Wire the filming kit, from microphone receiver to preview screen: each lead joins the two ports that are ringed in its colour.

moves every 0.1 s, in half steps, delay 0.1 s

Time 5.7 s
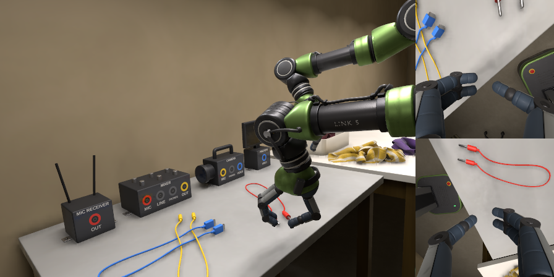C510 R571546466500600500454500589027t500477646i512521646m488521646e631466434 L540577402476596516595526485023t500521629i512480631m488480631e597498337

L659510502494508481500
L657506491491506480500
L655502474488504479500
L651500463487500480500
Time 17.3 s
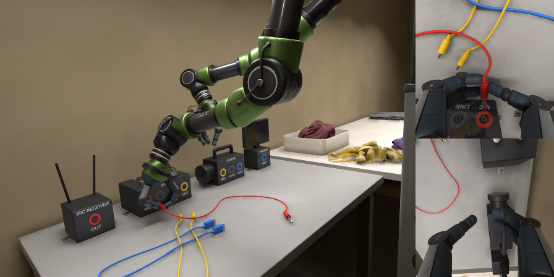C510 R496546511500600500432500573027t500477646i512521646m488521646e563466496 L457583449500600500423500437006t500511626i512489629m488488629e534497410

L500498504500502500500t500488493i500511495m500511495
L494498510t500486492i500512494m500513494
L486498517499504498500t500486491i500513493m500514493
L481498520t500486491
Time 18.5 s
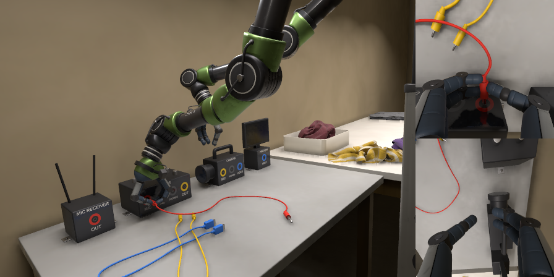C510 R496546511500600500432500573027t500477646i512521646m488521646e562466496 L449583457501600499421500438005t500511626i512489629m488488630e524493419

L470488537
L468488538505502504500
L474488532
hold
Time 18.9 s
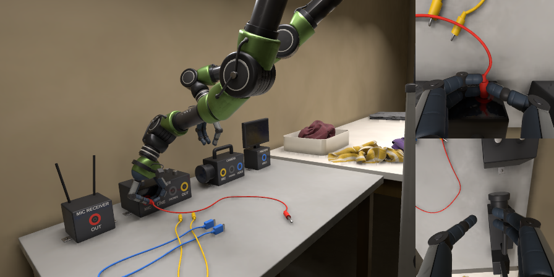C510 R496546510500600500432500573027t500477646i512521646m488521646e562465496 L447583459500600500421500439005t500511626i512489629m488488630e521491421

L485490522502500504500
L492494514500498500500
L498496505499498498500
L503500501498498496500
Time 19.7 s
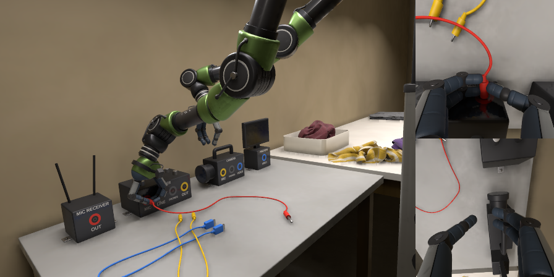C510 R496546511500600500432500573027t500477646i512521646m488521646e562466497 L447583459501600499421500439005t500511626i512489629m488488630e522492420

hold
Lm500514492
Lt500491495i500508496m500509495
Lt500502500i500498499m500499498
Lt500510503i500492501m500492500
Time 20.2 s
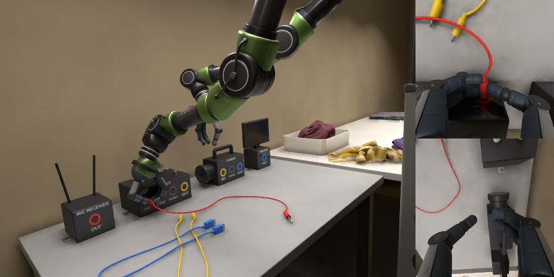C510 R496546511500600500432500573027t500477646i512521646m488521646e563466496 L447583459501600499421500439007t500512626i512488630m488487630e522492420

Lt500511504i500490501m500491501
L503500501t500510503i500491501
Lt500504502i500496501m500497501
Lt500501500i500499500
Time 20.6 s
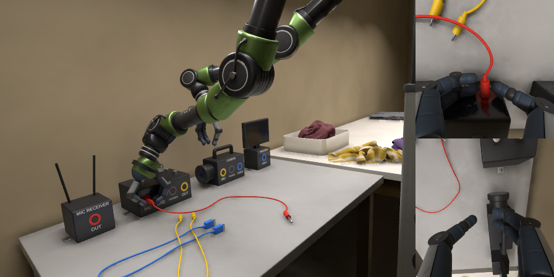C510 R496546511500600500432500573027t500477646i512521646m488521646e563466496 L447583460501600499421500439027t500523630i512479631m488479631e522491421

Lt500499500i500501500
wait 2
L504496498
L505494497
L510486490
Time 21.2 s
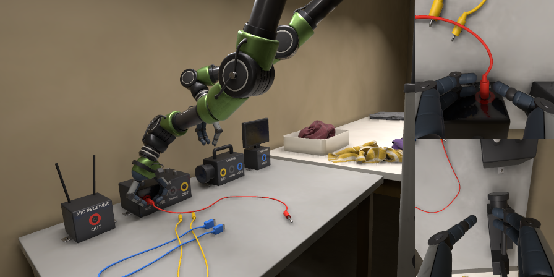C510 R496546511500600500432500573027t500477646i512521646m488521646e563466496 L447583460501600499421500439025t500522630i512479631m488479631e522492420

L518476483
L530462472500498500500
L542452468500492500500t500499500m500501500
L557452467500478500500t500497498i500502499m500502499
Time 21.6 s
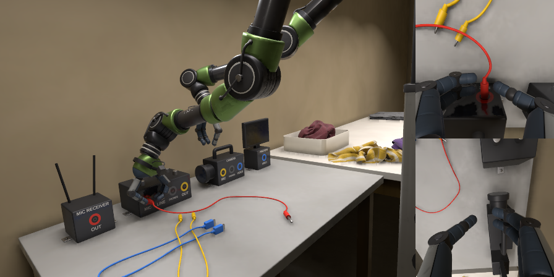C510 R496546511500600500432500573027t500477646i512521646m488521646e563466496 L450579456501600499422500438025t500522630i512480631m488479631e528495415

L570458470500462500500t500499500i500501500m500501500
L583472477500442500500
L592484484500428500500
L598492487501420502500
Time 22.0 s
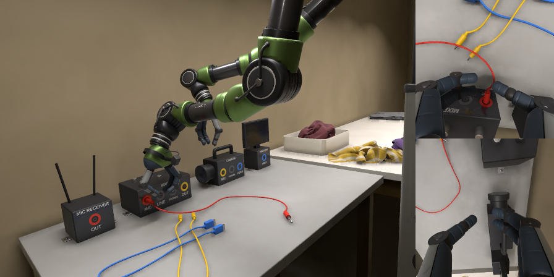C510 R496546511500600500432500573027t500477646i512521646m488521646e563466496 L462572452501600499439500421023t500521629i512480630m488480631e536497409

L601496488505416502500
L603496489512416505500
L605498488520418507500
L605498488528420510500
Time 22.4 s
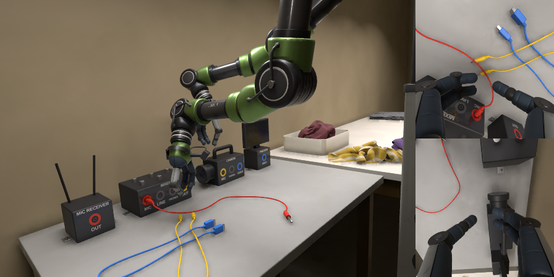C510 R496546511500600500432500573027t500477646i512521646m488521646e563466496 L479572450498600504483503402023t500521630i512480630m488480631e544498403

L602498487533422509500
L598496487533420507500
L593498490530418500500
L588498490524416494500
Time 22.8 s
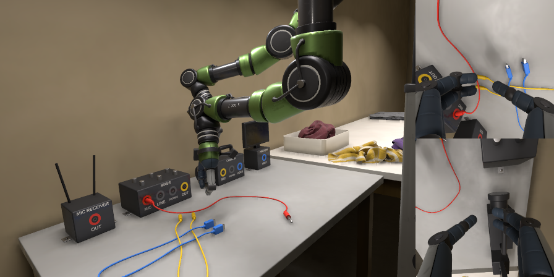C510 R496546511500600500432500573027t500477646i512521646m488521646e562466496 L496571449486597518528521406023t500521630i512480630m488480631e556498390

L585498492518416488500
L583498493511416483500
L581496494506416478500
L584496495497416474500
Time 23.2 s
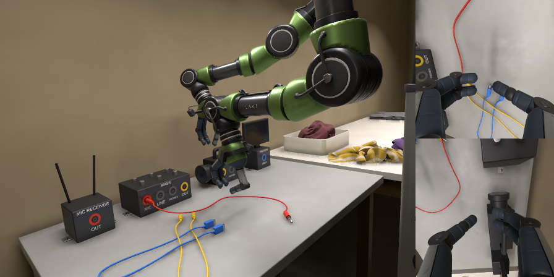C510 R496546511500600500432500573027t500477646i512521646m488521646e562466496 L510571448483596520570526434023t500521630i512480630m488480631e562496382

L587496493492418473500
L593498495486420471500
L596498493485422472500
L598504492484428475500
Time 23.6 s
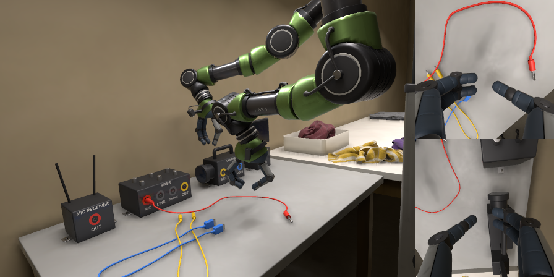C510 R496546511500600500432500573027t500477646i512521646m488521646e562466496 L525571447491599509596511475023t500521630i512480630m488480631e563495378

L597512490488436482500
L590524489492450489500
L577530490497466495500
L555530493499480498500
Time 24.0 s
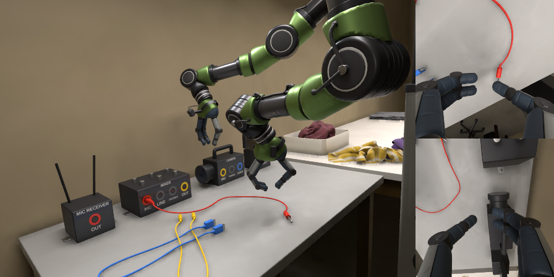C510 R496546511500600500432500573027t500477646i512521646m488521646e562466496 L541573446500600499599501510023t500521630i512480630m488480631e564493370

L537526493
L521516497
L511508499
hold
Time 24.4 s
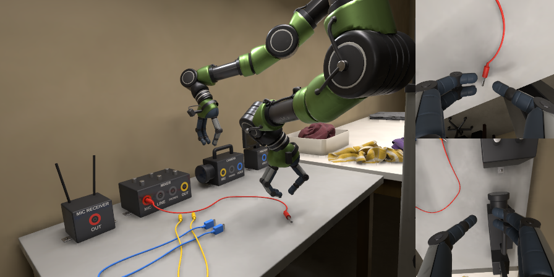C510 R496546511500600500432500573027t500477646i512521646m488521646e562465496 L547577445500600499599500516023t500521630i512480630m488480631e562493367

hold
L502512499503506501500
L503530501503510501500
L504554503503516501500
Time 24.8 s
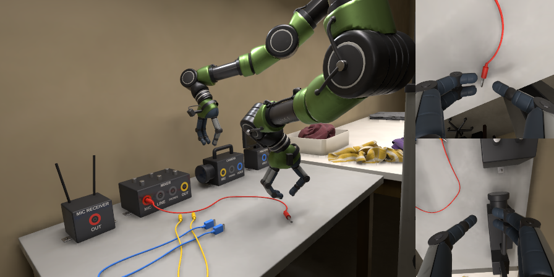C510 R496546511500600500432500573027t500477646i512521646m488521646e562466496 L547579445500600500599500514023t500521630i512480630m488480631e562493368

L504568503500518500500
L503570501500516500500
L503562501500510500500
L504546500
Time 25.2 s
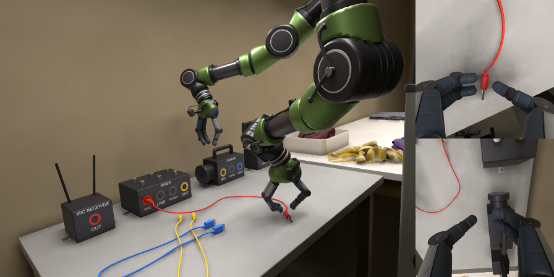C510 R496546511500600500432500573027t500477646i512521646m488521646e562466496 L547591445500600500600500505023t500521630i512480630m488480631e559495373

L504530500
L504514498
Lt500497501i500504500m500504500
Li500505500m500505500
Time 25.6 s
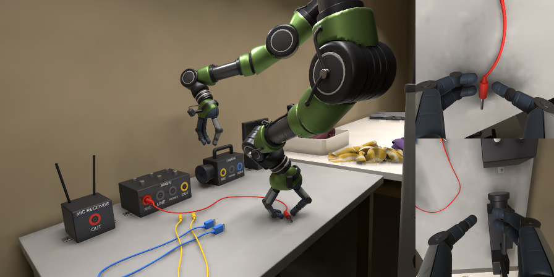C510 R496546511500600500432500573027t500477646i512521646m488521646e562465496 L548593445500600501600500504021t500519628i512481630m488481630e559495375

hold
Lt500497502i500505501m500504501
Li500504501m500504501
Lt500497502i500504501m500504501
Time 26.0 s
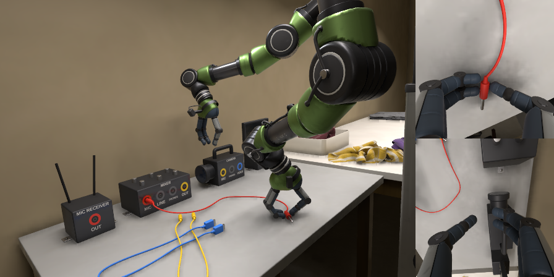C510 R496546511500600500432500573027t500477646i512521646m488521646e562465497 L548593446500600501600500504012t500515628i512487630m488486630e559495375

Lt500497501i500505500m500505500
Lt500502501i500505500m500499500
Lt500501501i500501500m500501500
Lt500496498i500503498m500504498
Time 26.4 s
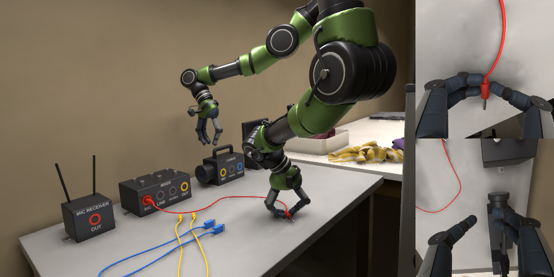C510 R496546511500600500432500573027t500477646i512521646m488521646e562465497 L548593446500600501600500504009t500515628i512490630m488488630e559495375

Lt500490495i500507496m500508496
Lt500487492i500510494m500511494
Lt500488493m500510495
Lt500489494
Li500509496m500510496
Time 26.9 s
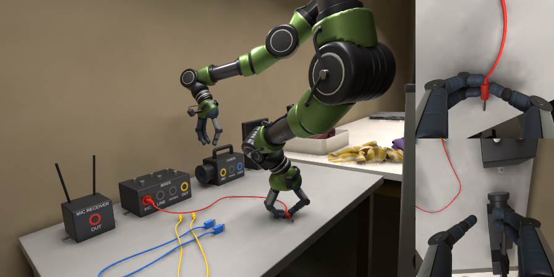C510 R496546511500600500432500573027t500477646i512521646m488521646e562465497 L548594446500600501600500504006t500513626i512491629m488489629e559495375

hold
L503506496500502500500
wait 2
R500500504501496506500 L503496496
R500502512502490512500 L504486498
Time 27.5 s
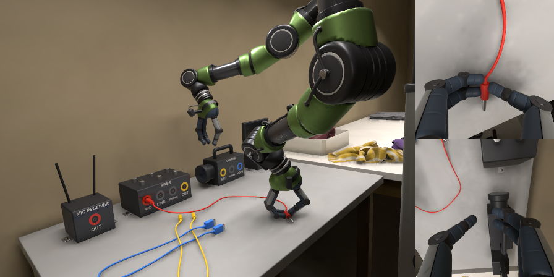C510 R496546511500600500431500573027t500477646i512521646m488521646e563466496 L548594445500600501600500503006t500513626i512491629m488489629e559495375

R501504522506480524500 L502466499
R506506531508470535500 L500444500501502502500
R521506539513460545500 L494428501502508504500
R542506543517450552500 L487420501501516506500
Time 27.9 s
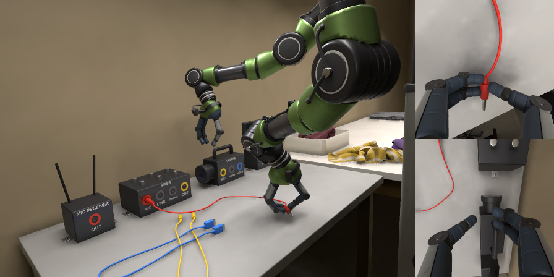C510 R495547516482598502423484561027t500477646i512521646m488521646e572475495 L547586445499600501600501502006t500513626i512491629m488489630e560494371

R571504538521444550500 L473420501500530509500
R598502533524440544500 L460424502501540513500
R623496528525438534500 L448432501502552520500
R638492527529436523500 L440438499505558525500
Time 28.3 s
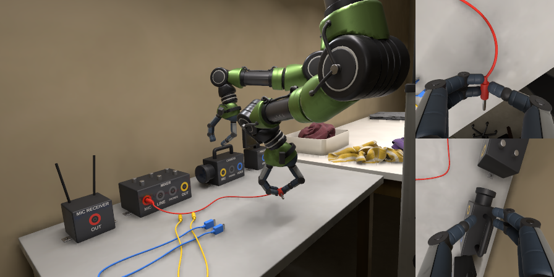C510 R509547522455589503415456529027t500477646i512521646m488521646e597491489 L541573445493600503598508481006t500513626i512491629m488489630e561494371

R645488532528434510500 L437442498508560527500
R647486536529434495500 L438442495512558530500
R646484541527434483500 L439444497513558532500
R646482545524434473500 L441446496514558533500
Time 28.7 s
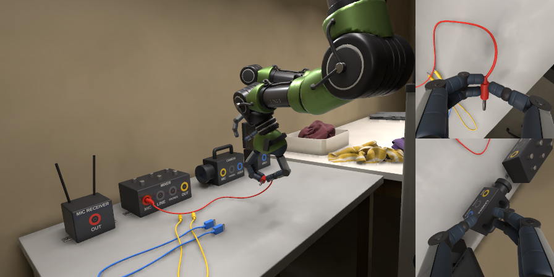C510 R534545529453588498413453487027t500477646i512521646m488521646e617497481 L530563445479597514583525450006t500513626i512491629m488489630e563493369

R644482546518434467500 L442448498511560533500
R643482549515436465500 L443448497507562533500
R642484547514438463500 L443448497501562531500
R644484546514438463500 L443448497496562530500
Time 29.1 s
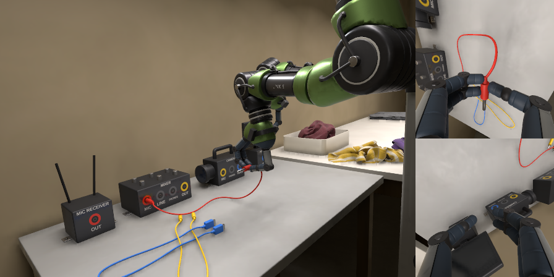C510 R559542537472596493418472450027t500477646i512521646m488521646e625498477 L519554445469591528553541426006t500513626i512491629m488489630e566491365

R644484546516438466500 L442448498490562528500
R641484546516436471500 L440446499487564526500
R630486541516442475500 L436442499483564523500
R611488535514448479500 L429438496481564520500
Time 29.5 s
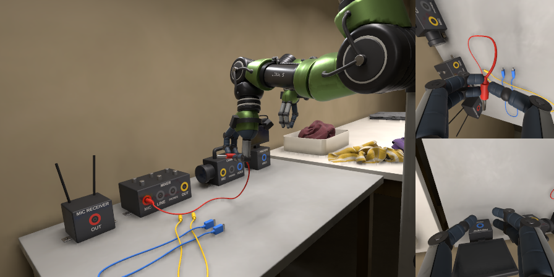C510 R583540546491599495438491422027t500477646i512521646m488521646e633499470 L509545445468588534516541410006t500513626i512491629m488489630e567492367

R583490527511462483500 L417438486476562515500
R556494519508472489500 L406440474473562508500
R531496510 L394444456469560501500
L384448438466560496500
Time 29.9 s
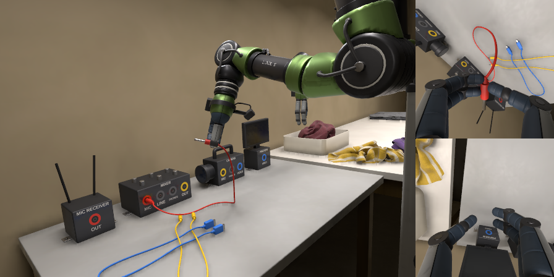C510 R595539550499600499454499411027t500477646i512521646m488521646e636498465 L494534441476592532479527406006t500513626i512491630m488489630e568495377

R503500501502498499500 L378452423464558492500
L373456414462558489500
L373460410464556488500
L372466413464554488500
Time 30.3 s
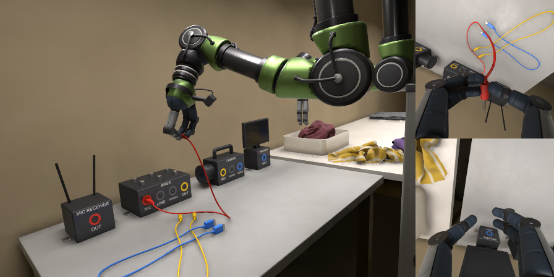C510 R596539550500600500455500411027t500477646i512521646m488521646e636498464 L473527427491598518449511415006t500513626i512491630m488489630e558498393

L381488424467550491500
L388514441473542492500
L402556463482532496500
L410588481490520499500
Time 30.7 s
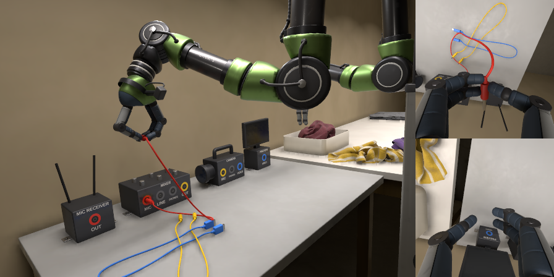C510 R595539550500600500455500411027t500477646i512521646m488521646e636498464 L453528415500600503429502429006t500513626i512491630m488489630e544498400

L418618497496514500500
L423632506498508501500
L432630510501506502500
L441616509501504502500
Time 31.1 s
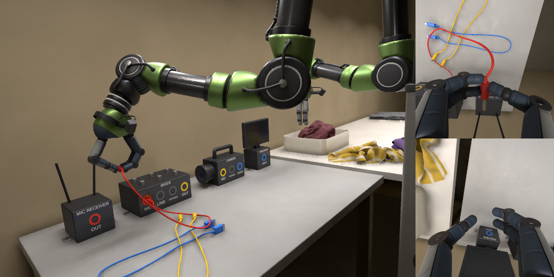C510 R596539550500600500455500411027t500477646i512521646m488521646e636498464 L440548414501600500425500434006t500513626i512491630m488489630e535497402

L456588508
L472560506
L489532504
L496512502
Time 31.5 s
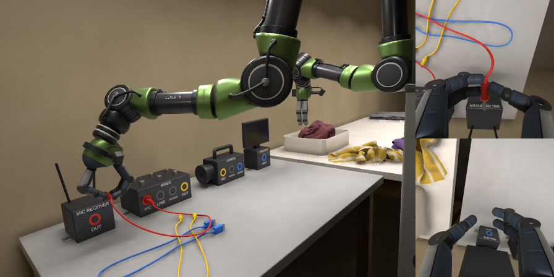C510 R595539550500600500455500411027t500477646i512521646m488521646e636498464 L433561415501600500424500435006t500513626i512491630m488489630e529496403

hold
hold
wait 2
L502500499
R502508499e499510503 L502510499e500510500
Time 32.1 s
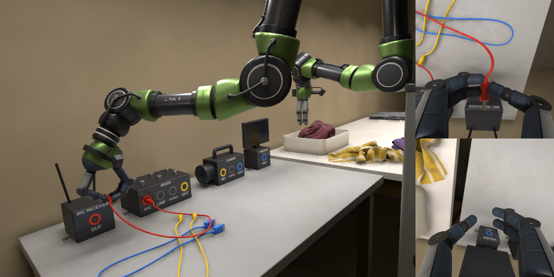C510 R595539550500600500455500411027t500477646i512521646m488521646e636498464 L433561415500600500424500435006t500513626i512491630m488489630e529496403

R502526499e499526503 L502526499e500526500
R502546499e500542500 L502544499e500542500
R502558499e500550500 L502556499e500550500
R502562499e500552500 L502560499e498552501
